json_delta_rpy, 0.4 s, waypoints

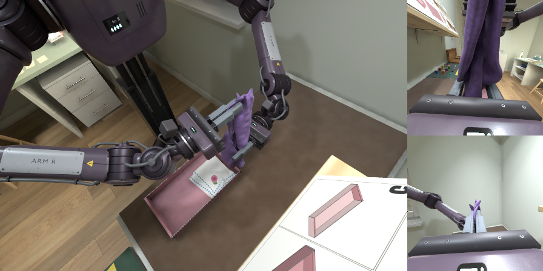R 511 11 406, 16 98 14, 99 -17 1, 4. L 515 -19 237, -3 -100 0, -100 3 0, 45. Base. Camera 696 -196 736, -46 28 -84, 68 72 -14

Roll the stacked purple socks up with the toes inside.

{"right": {"position": {"x": 0.2, "y": 0.1, "z": 0.2}, "grip": 0.00}, "left": {"position": {"x": 1.6, "y": 0.1, "z": 39.8}, "rotation": {"roll": 0.0, "pitch": 0.1, "yaw": 0.0}, "grip": 0.38}}
